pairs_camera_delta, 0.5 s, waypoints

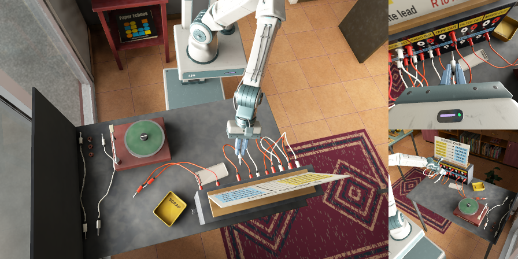R 170 80 906, -3 84 55, -100 -1 -4, 10. Camera 1020, 5 -38 -93

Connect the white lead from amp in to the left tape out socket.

position x=+11 y=+44 z=-1 rotation rx=+0.2 ry=-4.9 rz=-12.0 grip=-10
